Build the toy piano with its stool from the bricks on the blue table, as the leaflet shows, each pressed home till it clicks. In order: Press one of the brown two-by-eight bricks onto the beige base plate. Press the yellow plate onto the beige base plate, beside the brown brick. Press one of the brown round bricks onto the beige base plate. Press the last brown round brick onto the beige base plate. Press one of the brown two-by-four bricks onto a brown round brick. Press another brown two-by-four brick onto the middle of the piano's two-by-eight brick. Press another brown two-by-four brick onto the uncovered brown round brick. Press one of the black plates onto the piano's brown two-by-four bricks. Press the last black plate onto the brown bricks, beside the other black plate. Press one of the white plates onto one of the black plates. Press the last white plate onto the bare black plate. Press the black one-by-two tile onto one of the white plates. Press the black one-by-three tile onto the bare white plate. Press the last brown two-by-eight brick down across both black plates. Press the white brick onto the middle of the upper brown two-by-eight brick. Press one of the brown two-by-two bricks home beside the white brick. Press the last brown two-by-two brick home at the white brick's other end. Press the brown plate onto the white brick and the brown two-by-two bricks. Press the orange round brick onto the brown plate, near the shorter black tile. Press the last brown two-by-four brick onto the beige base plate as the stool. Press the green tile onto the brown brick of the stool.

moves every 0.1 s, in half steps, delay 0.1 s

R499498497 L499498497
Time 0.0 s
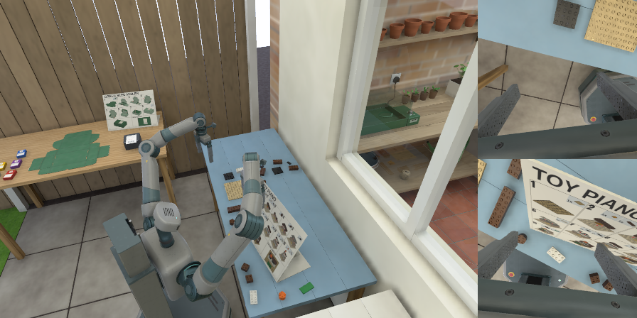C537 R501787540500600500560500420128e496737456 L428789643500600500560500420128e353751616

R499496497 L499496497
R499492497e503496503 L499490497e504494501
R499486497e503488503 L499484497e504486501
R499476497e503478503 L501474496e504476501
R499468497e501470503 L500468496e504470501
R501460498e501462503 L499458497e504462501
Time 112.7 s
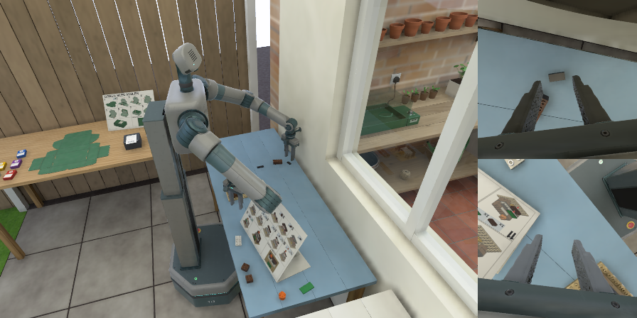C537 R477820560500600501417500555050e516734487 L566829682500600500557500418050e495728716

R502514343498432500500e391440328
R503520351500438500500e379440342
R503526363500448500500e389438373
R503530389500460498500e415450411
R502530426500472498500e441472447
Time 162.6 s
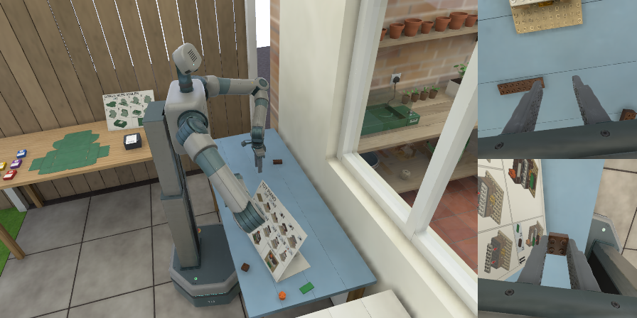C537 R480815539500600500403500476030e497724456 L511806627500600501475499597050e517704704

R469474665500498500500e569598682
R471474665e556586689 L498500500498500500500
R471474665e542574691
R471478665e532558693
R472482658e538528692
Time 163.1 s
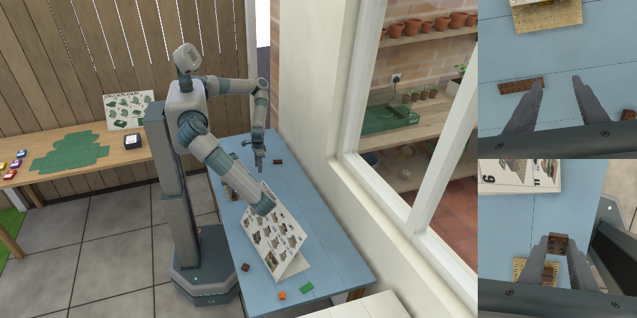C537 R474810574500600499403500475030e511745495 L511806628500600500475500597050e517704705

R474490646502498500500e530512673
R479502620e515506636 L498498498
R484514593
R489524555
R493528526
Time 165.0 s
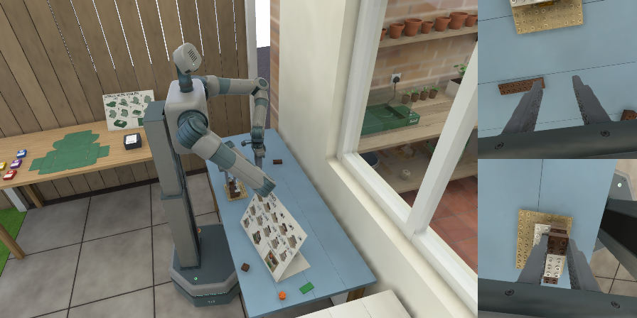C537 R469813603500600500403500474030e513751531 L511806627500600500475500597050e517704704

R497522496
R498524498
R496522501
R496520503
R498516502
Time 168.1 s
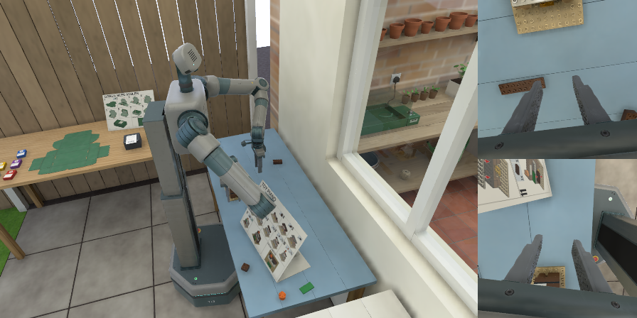C537 R475814561500600500400500497049e507741483 L511806627500600500475500597050e517704704

R520516345500530500500e425410327
R522516345500530500500e415400337
R522518343500530500500e408394353
R522516343498530498500e405390368
R522516343498530498500e402390385
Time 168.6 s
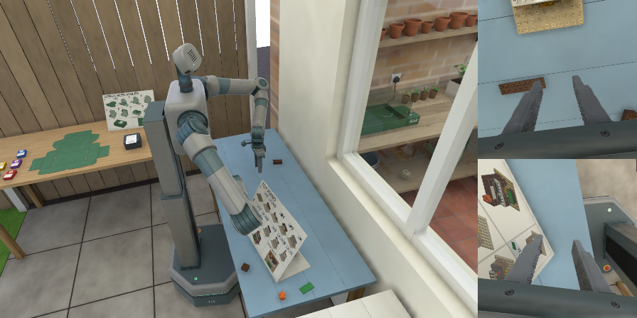C537 R479817531499600500402499517049e493725455 L511806627500600500475500597050e517704704

R522516345500530498500e403392403
R522518345500528500500
R522518345500526500500
R521520349500524500500
R519526360500522498500
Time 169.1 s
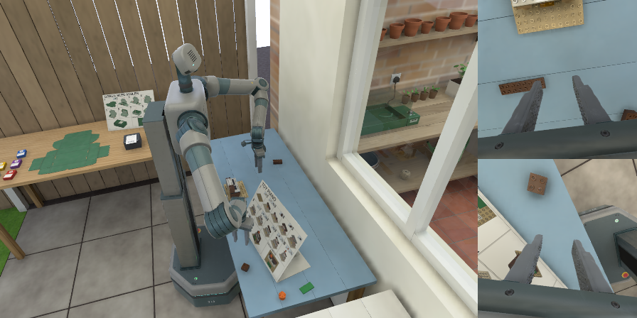C537 R484821498499600500407499537049e473703434 L511806627500600500475500597050e517704704

R516532376500518498500
R511534410500512498500
R507530444498508500500
R503520473
hold
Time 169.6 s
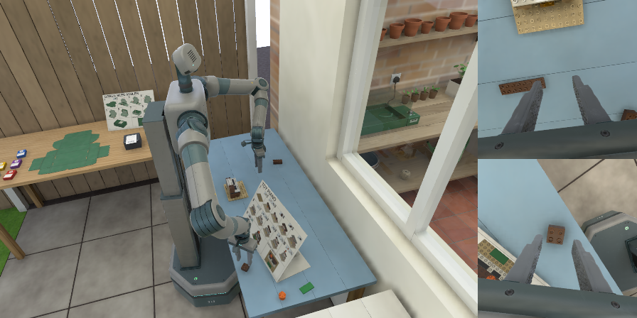C537 R487828476500600500412500547049e463694429 L511806627500600500475500597050e517704704

hold
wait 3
R498498502
R499498504
hold
hold
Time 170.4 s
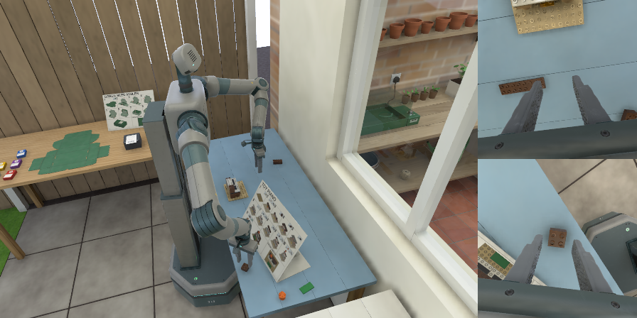C537 R487829476500600500412500548049e463695429 L511806627500600500475500597050e517704704

hold
R498518502
R498536502e525524511
R498548502
R498544502
R498530500
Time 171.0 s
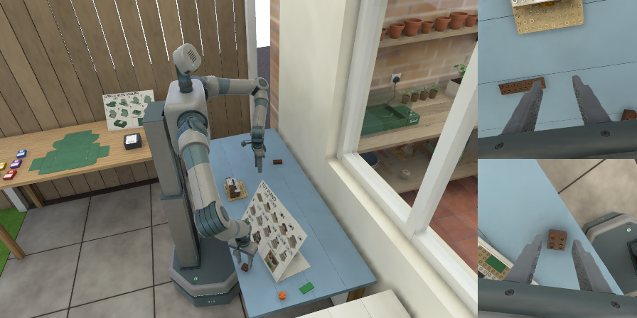C537 R488835476500600500412500548049e467699431 L511806627500600500475500597050e517704704

R496518501500500498460
R496506503500500498460
R498500502500500500460
R498498502500500500490
R498496502500500500490
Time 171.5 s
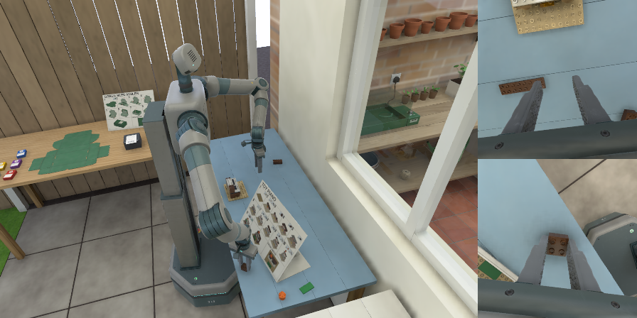C537 R487838476500600500412500548030e468701432 L511806627500600500475500597050e517704704

R497480507500498500490
R496462519
R491448557500494500500
R483446597500490500500
R477450631500484500500e539534521
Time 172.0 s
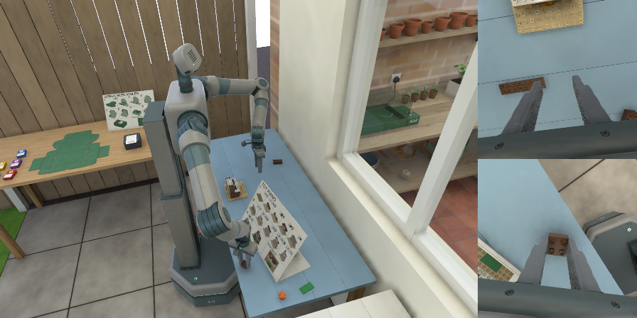C537 R487832481500600500411500546030e468700431 L511806627500600500475500597050e517704704

R472458648500482500500e556556536
R472464656500480500500e571572549
R472470658500478500500e578588564
R472470658500476500500e585596579
R472472658500476500500e588602595
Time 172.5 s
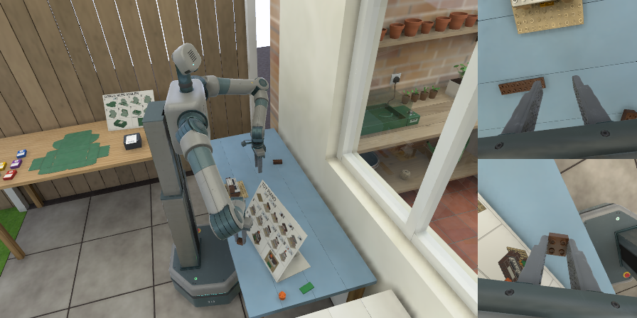C537 R481824512500600500405500533030e481715442 L511806627500600500475500597050e517704704

R470472659500476500500e592604612
R470472659500474500500e589606631
R470472659500474500500e586602646
R472472658500474500500e578596660
R472472658500474500500e573586673
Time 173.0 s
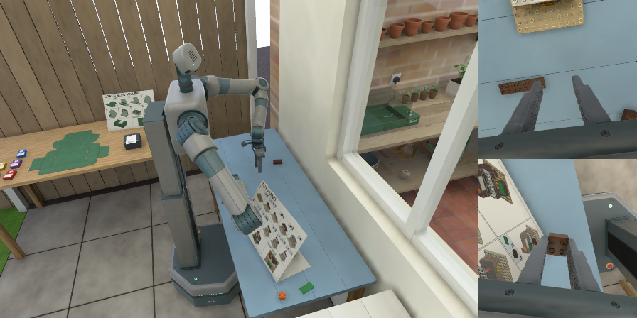C537 R476819542500600500401500516030e496733463 L511806627500600500475500597050e517704704

R470472659500474500500e562576681
R470472659500474500500e553564687
R470472659500474500500e542552690
R470472659500476500500e542530693
R472472658502476500500e545504699
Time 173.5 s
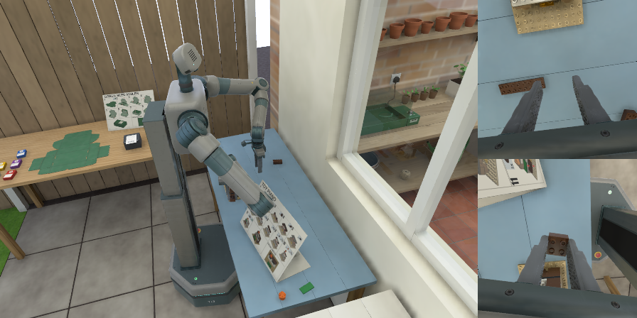C537 R471814576500600500400500497030e509749501 L511806627500600500475500597050e517704704

R472474656502478500500e545480699
R473476654502480500500e538464694
R474482646500482502500e518466672
R475490633500484502500
R479502608502488502500
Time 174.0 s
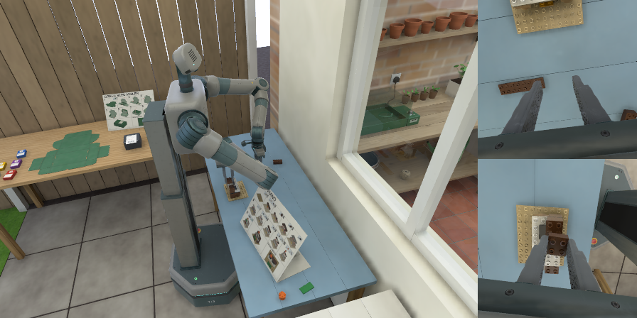C537 R465809609500600500402500481030e517747543 L511806627500600500475500597050e517704704

R484514583502492500500
R489524549502494500500
R494526524
R497518507
R498508500502500500500
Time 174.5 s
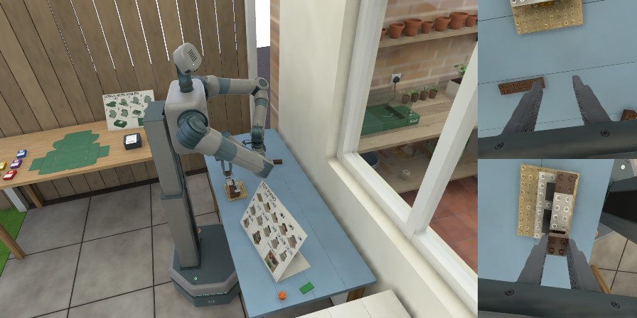C537 R462812626500600499403500475030e513747559 L511806627500600500475500597050e517704704

hold
hold
hold
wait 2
R499498494
hold
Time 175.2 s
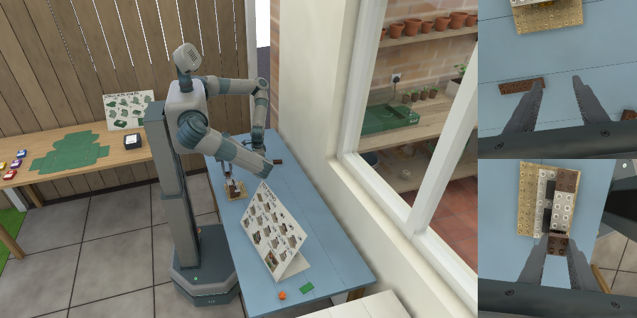C537 R462813626500600500403500475030e513747559 L511806627500600500475500597050e517704704

hold
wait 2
R500506500
R500512500
R498520500
R498524498
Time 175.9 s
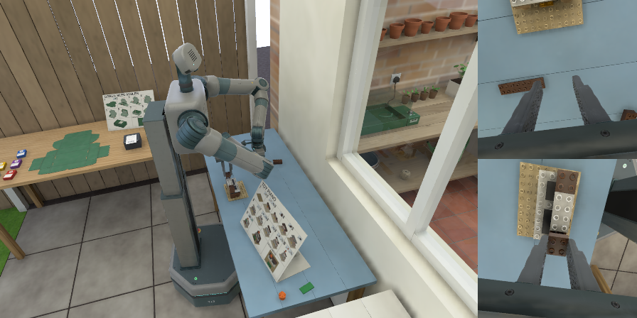C537 R462814626500600500403500475030e513747558 L511806627500600500475500597050e517704704

R499524496
R499520494
R499516494
R497516496
R498518498
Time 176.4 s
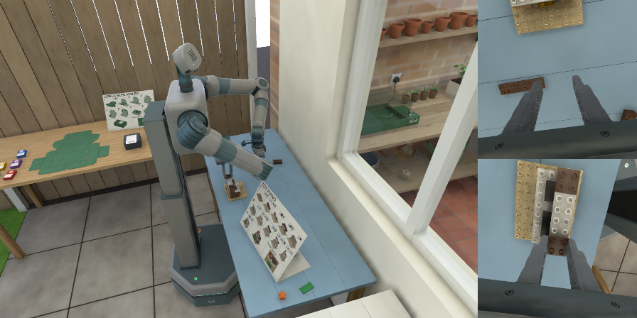C537 R462819626500600500403500475030e511749557 L511806627500600500475500597050e517704704

R498522498
R500518498
hold
R500506498
R500500498
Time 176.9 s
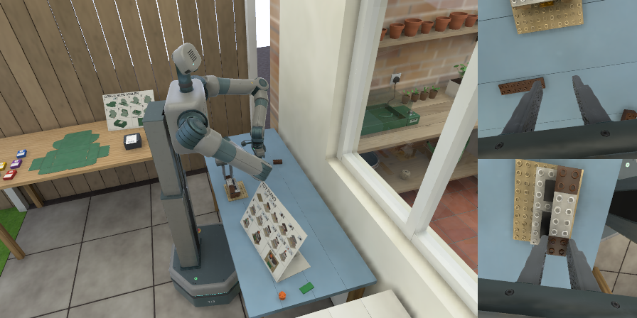C537 R462821626500600500403500475030e511749557 L511806627500600500475500597050e517704704

hold
hold
hold
R500500498500500500511
hold
hold
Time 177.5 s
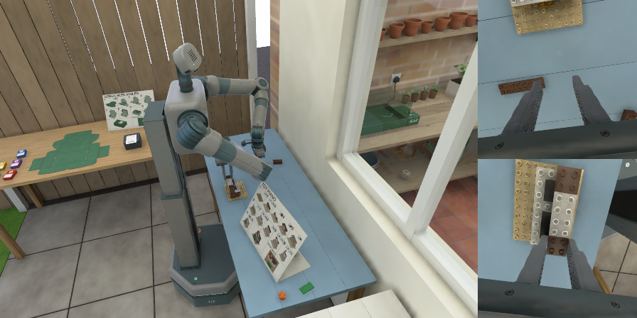C537 R462821626500600500403500475041e511749557 L511806627500600500475500597050e517704704

hold
R498488498 L501502494500494500500
R498468498 L509510484500482500500
R502450477 L519520470502460500500
R509442441500498500500 L528530456502438500500
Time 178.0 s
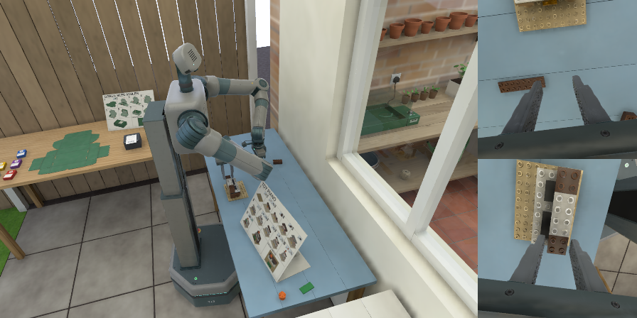C537 R462818626500600500403500475041e512749557 L512807626500600499469500595050e517705704

R518452396500496500508 L533534449502418500500
R525470367500494500500 L534536446500408500500
R527488348500492500500 L533534449500402498500
R528500342498492500500 L533534449500402498500
R528506342498492500500 L531536451500400498500e488560460
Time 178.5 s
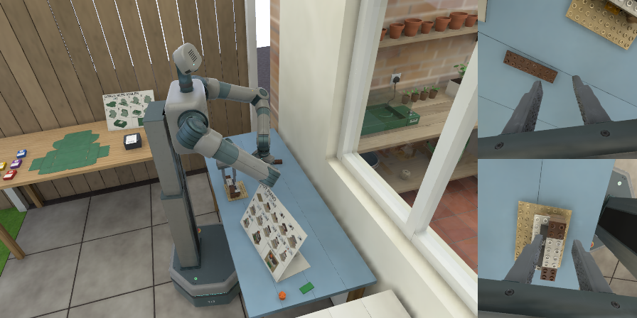C537 R467811602500600501404500471049e519745540 L519815616499600500420499560050e516717696

R528510342498492500500 L531538453500400498500
R530512341498492500500 L532542455500404498500
R532512341500492500500e498434325 L528546458502410498500
R532510343500490500500e490422325 L524546465500426498500
R534510344500490500500e478412327 L514542477500444498500
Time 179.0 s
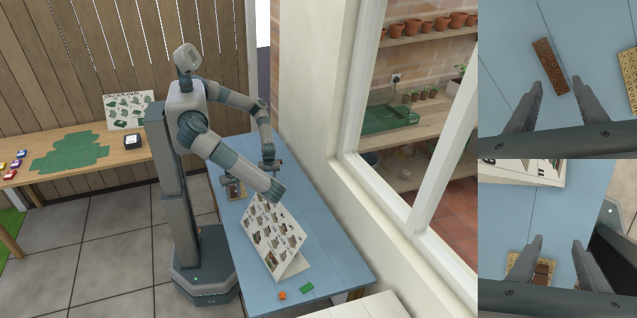C537 R475813566500600501406500465049e522732497 L527825605500600500401500488050e512732685

R537510346498490500500e464406330 L508530488500466498500
R541510347498490500500e453398334 L501516496500482500500
R545510348498490500500e427402335
R546510352500490500500e391416332
R549510354500490500500e360430338
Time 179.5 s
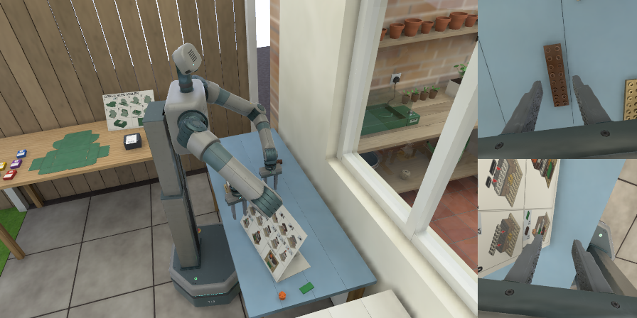C537 R484816533499600500409499458049e509713460 L528829604499600500404499472050e510736683

R551510353500490498500e352436358
R556508352500490498500e372428391
R561508353500490498500
R567508356500490498500
R567510356498490498500e423444452
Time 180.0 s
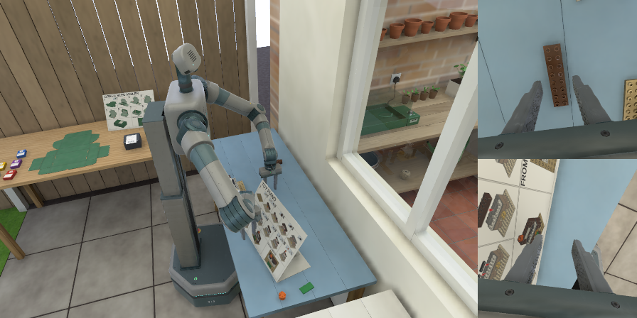C537 R496818502500600500413500451049e483698437 L528829604500600500404500472050e510736683

R569510356498490498500
R570510358500490500500
R572508359500492500500
R576508361500492498500
R576510361498492498500
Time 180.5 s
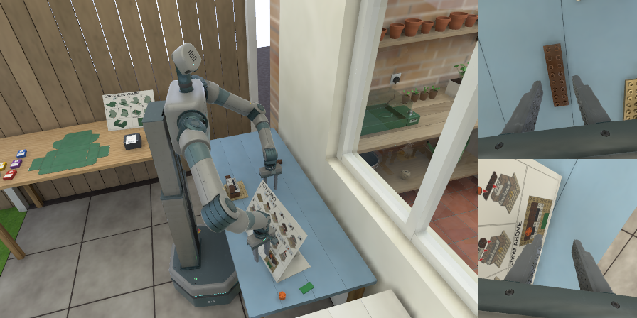C537 R511821471499600501416500446049e472690431 L528829604500600500404500472050e510736683

R576512361498492498500
R571516366498492498500
R565522375500494498500e535510513
R551526398500494498500e540518517
R537528429
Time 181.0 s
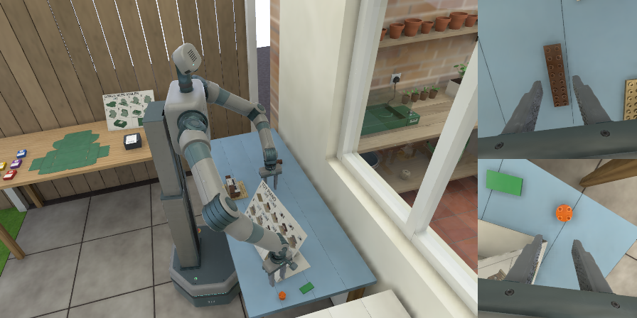C537 R525825445500600501419500442049e474690431 L528829604500600500404500472050e510736683

R520524459
R509516484
hold
hold
hold
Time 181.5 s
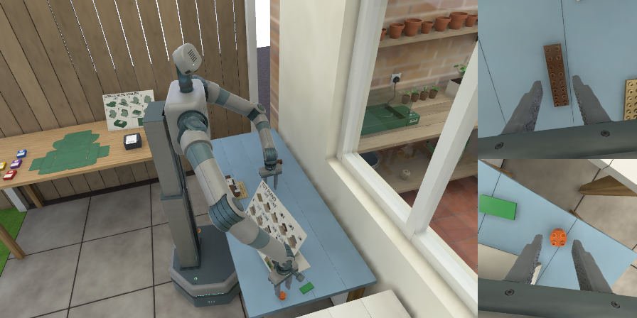C537 R530829438500600501419501441049e478693434 L528829604500600500404500472050e510736683

hold
hold
R497496505 L498498502
L499498504
R497496505
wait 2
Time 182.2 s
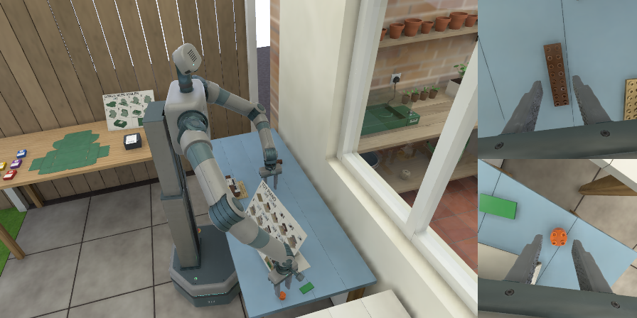C537 R529829438500600500419500441049e478693434 L528829604500600500404500472050e510736683

L498520500
L498538502
L496550503
L498544502500498498500
L498534502
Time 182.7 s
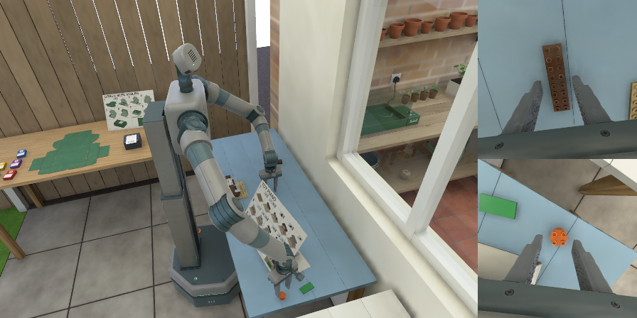C537 R529829438500600500419500441049e478693434 L528836604499600500404500472050e508739682

L498524500
L498516502
L498510500500500500460
L498506500500500500460
L498502500500500500460
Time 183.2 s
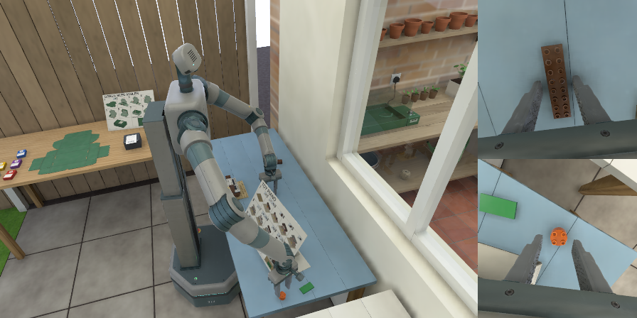C537 R529829438500600500419500441049e478693434 L528840604500600500404500472031e507741681

L498500502500500500490
L496496503500500500490
L495482503500500500490
L484462503
L455440509
L417428514500502500500e498482541
